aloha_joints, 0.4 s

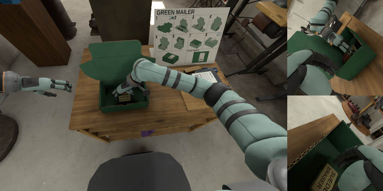R joints 66 31 -55 94 96 -74 -8, 479 33 34, 0 0 -100, -3 100 0, 68, tips 13 -1 104, 17 80 105, 3 80 105. L joints 23 66 2 116 125 -82 -29, 464 267 152, 21 -17 -96, -17 96 -20, 51, tips 12 -7 104, 18 -71 105, 4 -71 105. Torso joints 145. Base. Head -8 46. Camera 204 -10 535, 48 -10 -87, -13 -99 4
[0.398, 1.143, 0.037, 2.023, 2.181, -1.430, -0.506, 0.63, 0.012, -0.007, 0.104, 0.018, -0.071, 0.105, 0.004, -0.071, 0.105, 1.152, 0.545, -0.962, 1.634, 1.674, -1.293, -0.136, 0.84, 0.013, -0.001, 0.104, 0.017, 0.080, 0.105, 0.003, 0.080, 0.105, 0.145, 0.000, 0.000, 0.000, -0.139, 0.802]

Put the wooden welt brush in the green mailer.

[0.399, 1.144, 0.036, 2.024, 2.180, -1.429, -0.504, 0.64, 0.012, -0.007, 0.104, 0.018, -0.071, 0.105, 0.004, -0.071, 0.105, 1.254, 0.670, -0.924, 1.781, 1.777, -1.364, 0.055, 0.84, 0.013, -0.001, 0.104, 0.017, 0.079, 0.105, 0.003, 0.079, 0.105, 0.145, 0.000, 0.000, 0.000, -0.136, 0.801]
